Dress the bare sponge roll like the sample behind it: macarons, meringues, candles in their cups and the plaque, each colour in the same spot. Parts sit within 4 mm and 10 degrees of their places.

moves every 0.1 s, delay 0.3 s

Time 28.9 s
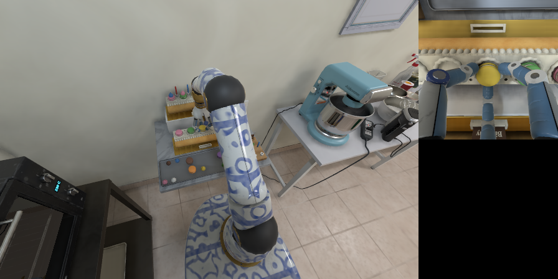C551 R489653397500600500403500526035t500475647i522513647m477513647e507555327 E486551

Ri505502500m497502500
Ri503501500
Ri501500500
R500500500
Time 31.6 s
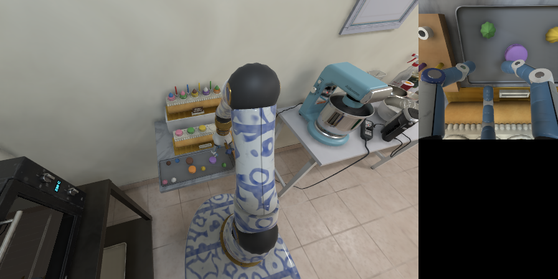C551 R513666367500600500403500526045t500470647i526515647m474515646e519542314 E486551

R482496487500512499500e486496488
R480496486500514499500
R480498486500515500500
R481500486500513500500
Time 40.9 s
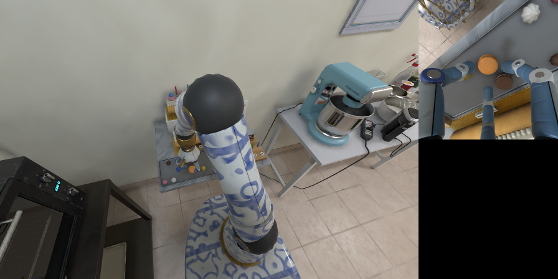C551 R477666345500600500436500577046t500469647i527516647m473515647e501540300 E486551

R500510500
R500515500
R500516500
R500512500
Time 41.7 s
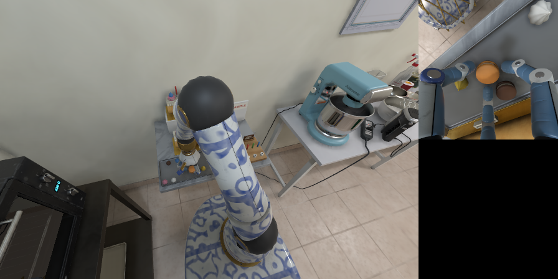C551 R477673345500600500436500577046t500469647i527516647m473515647e498543304 E486551

hold
Rt500506500i494497500m505497500
Rt500512500i490494500m510495500
Rt500512500i489493500m511494500
Rt500509500
Rt500502498i495497497m504498497
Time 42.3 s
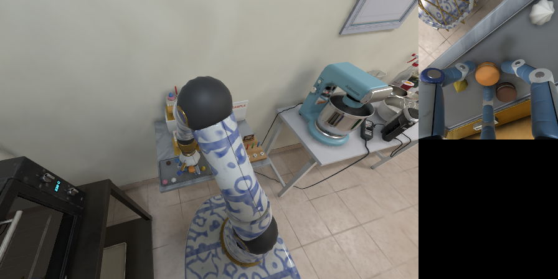C551 R477673345500600500436500577044t500470647i526515647m474515647e497544305 E486551

Rt500503497i494496496m505497496
hold
Ri494497497
hold
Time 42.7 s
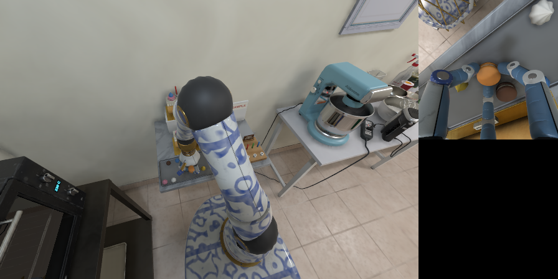C551 R477673345500600500436500577033t500476648i522513648m478512648e497544305 E486551

hold
R502489501500499500500
R504477505500498500500
R513469515500495500500
R522467526500491500500
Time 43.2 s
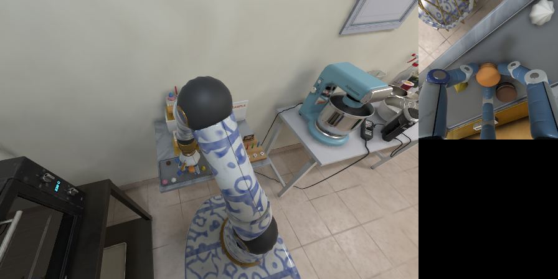C551 R477674345500600500436500577033t500476647i521512647m478512646e497544305 E486551

R529470533500488500500
R532475537500486500500
R534481539500485500500
R535485540500485499500
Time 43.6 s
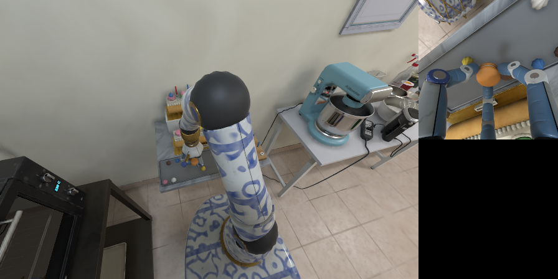C551 R482662351500600500430500572033t500476647i521512647m478512646e505539302 E486551

R535487541500485499500
R535489541500486500500e508510521
R535492541500486500500
R535494541500486500500
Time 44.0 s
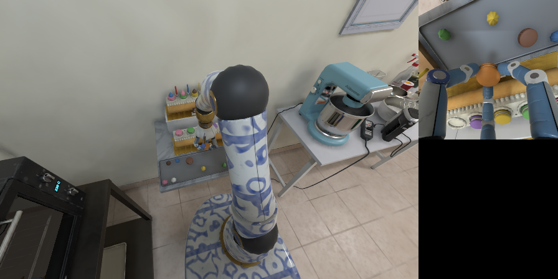C551 R496653368500600500417500555033t500476647i521512647m478512646e512540307 E486551

R532497538501488500500
R529500533501491500500
R521501524501494500500
R513501515
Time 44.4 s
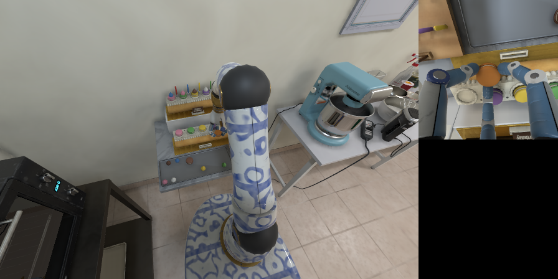C551 R511648386500600499407500536033t500476647i521512647m478512646e516545317 E486551

R506501507501499499500
R502500502
hold
hold
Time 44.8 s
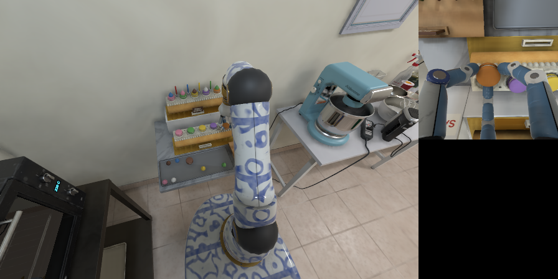C551 R521649397500600500404500527033t500476647i521512647m478512646e520550325 E486551

R497500508
R495500516
R495502519
R497505516
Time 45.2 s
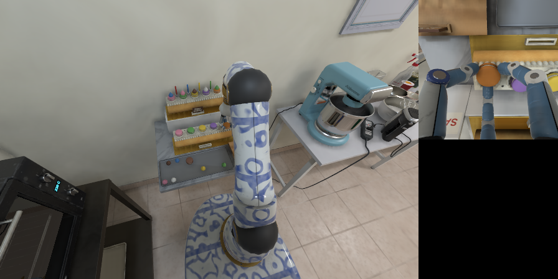C551 R522649398500600500404500526033t500476647i521512647m478512646e520550325 E486551

R498507509
R499508503
R500508501
R500506500
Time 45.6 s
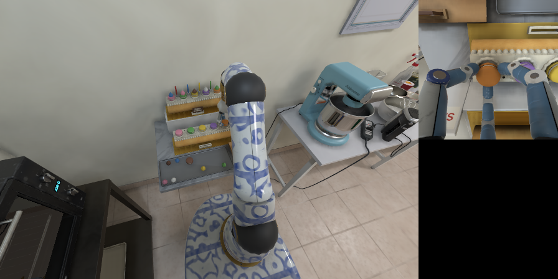C551 R520650405501600500404501527033t500476647i521512647m478512646e519555330 E486551

R500503500
hold
hold
Rt500502499i497498499m502499499
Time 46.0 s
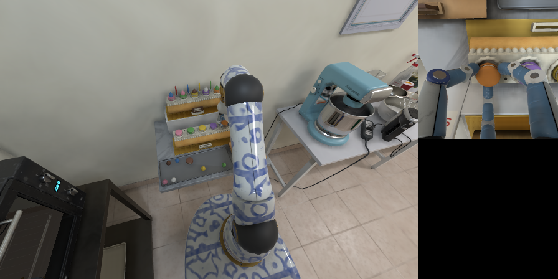C551 R519653405501600500404500527033t500476647i521512647m478512646e519557332 E486551

Rt500499500i499500500m501500500
Ri501500500m499500500
Rt500498500i502501500m499501500
Rt500498500i502501500m498501500
Rt500497500i503502500m498502500
Rt500496500i505503500m496503500
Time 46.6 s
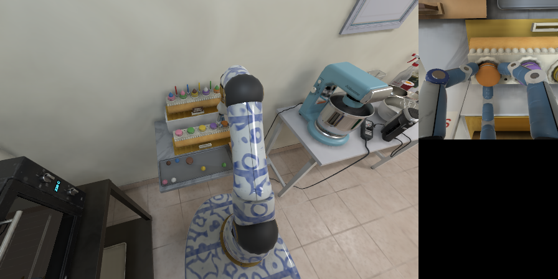C551 R519653406500600500404500527035t500474647i522513647m477512647e519557332 E486551

Ri505503500m498502500
hold
Ri501500500
hold
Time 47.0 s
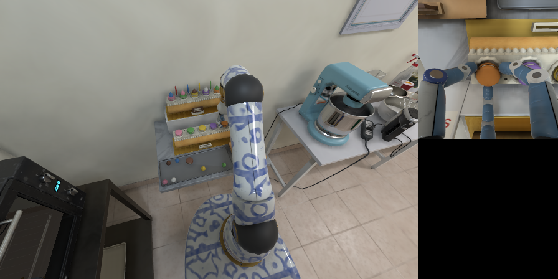C551 R519653406500600500404500527041t500471647i524514647m475514647e519557332 E486551

hold
R500494500i499500500
R500488500
R500487500
R500489500
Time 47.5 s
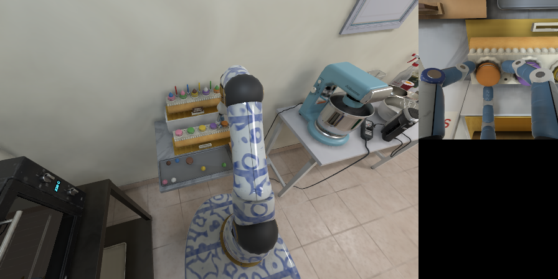C551 R519653406500600500404500527045t500470647i527515647m474515647e519557332 E486551

hold
R501498500
hold
hold
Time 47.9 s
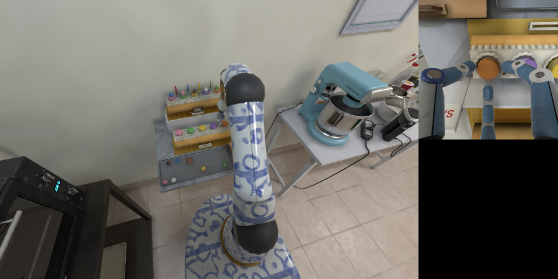C551 R519648406500600500404500527045t500470647i527516647m474515647e519555330 E486551

R492496494500503500500t500503500i497498500m502499500
R483493487500506500500t500505500i496497500m504498500
R472491480500511500500t500505500i496497500
R465493475500514500500t500505500i495497500m504498500
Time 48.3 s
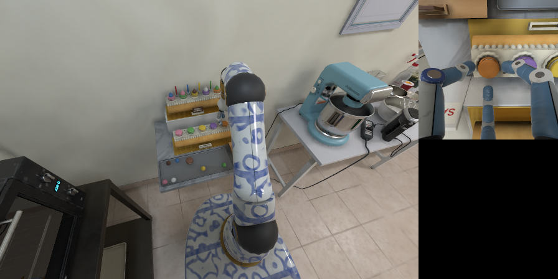C551 R520648406500600500404500527045t500470647i527516647m474515647e520555330 E486551

R462496473500516500500t500501500i498499500m501499500
R463499473500517500500t500504499i494497498m506497498
R465503474499517500500t500502500i498499500m502499500
R466506475499517500500t500503499i497498499m503498499
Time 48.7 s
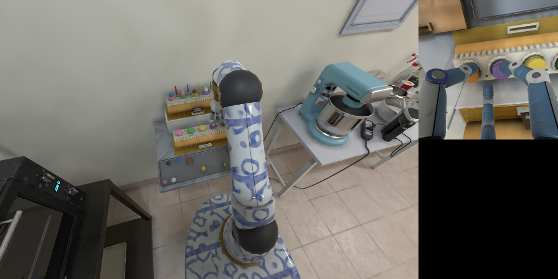C551 R509645398500600501409500541035t500475647i522513647m477513647e514550323 E486551

R468508477500517501500t500504499i496497499m504498499
R468509477500517501500t500499500i501501500m500500501
R469511477500517500500
R468514477500517500500m498501501
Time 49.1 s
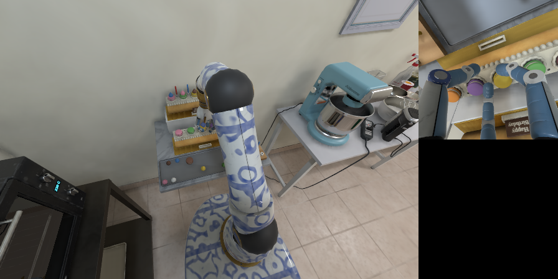C551 R493646386501600500422500562028t500478646i519511646m480511646e508546316 E486551

R468516477500517500500e480502490
R469517477500517500500e479503491
R467519476500517500500e479505492
R467520476500516501500e479506492
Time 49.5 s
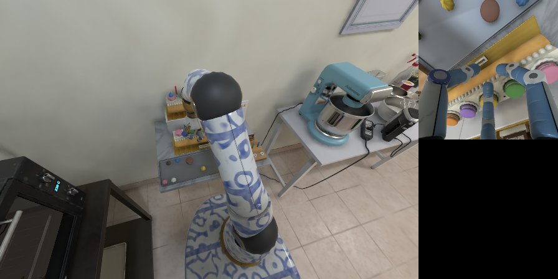C551 R480651376500600501440500580029t500477646i519511646m481511647e501545311 E486551

R469520477500514501500
R473518480500512500500
R481514485500508500500
R487509491500504501500
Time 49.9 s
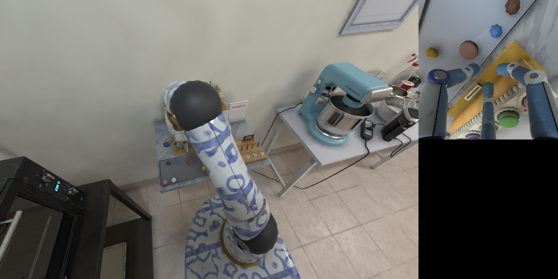C551 R466660366500600500462500593029t500477646i520512646m481511647e492548307 E486551

R494504496
R499501499
R500500500500500500500
R501500500
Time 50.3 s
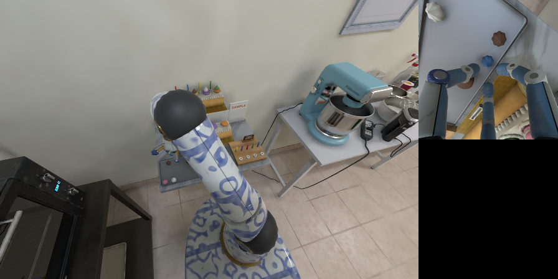C551 R456666359500600500475500597029t500477646i520512646m481511647e486550305 E486551

R501501500
R501505500
R501511499
R501516499
R501518500
